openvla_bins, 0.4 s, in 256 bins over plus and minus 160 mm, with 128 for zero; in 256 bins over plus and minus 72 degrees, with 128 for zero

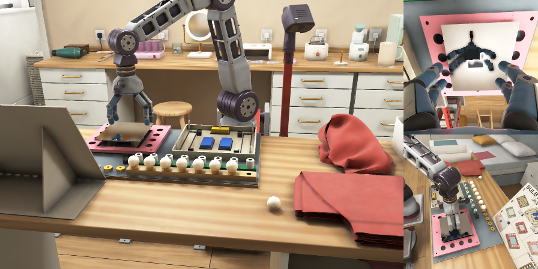R -233 -51 1273, 3 93 37, -99 -3 17, 103, tips 18 -59 147, 18 60 147, -18 58 147, -18 -59 147. Base. Camera 1314, -2 -93 -37

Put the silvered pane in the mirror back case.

115 140 130 128 128 128 255 128 122 128 128 135 128 128 137 128 128 119 128 128 128 128
